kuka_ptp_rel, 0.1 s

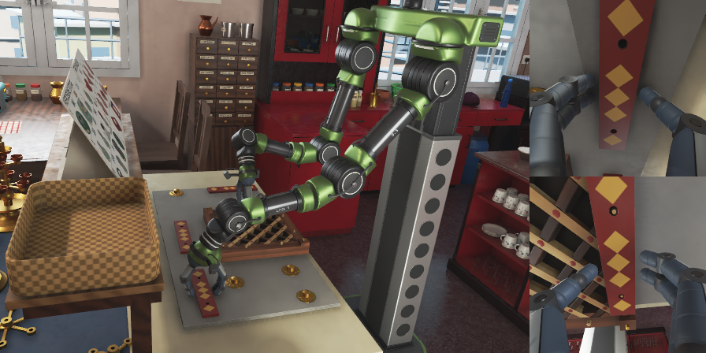R joints -3 7 100 40 -100 103, 502 -134 76, 0 -2 -100, -2 -100 2, 48, tips 0 -32 145, 12 33 146, -12 33 146. L joints 7 36 47 6 -44 170, 737 288 29, 0 0 -100, 100 0 0, 52, tips 0 35 145, 12 -34 147, -12 -34 147. Torso joints 628. Base. Camera 961 1331 808, -31 -87 -37, -95 31 8

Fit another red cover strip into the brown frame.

R: PTP_REL {A1 0.00, A2 0.00, A3 0.13, A4 0.02, A5 -0.10, A6 0.08}
R: GRIP(51.4)
L: GRIP(51.5)
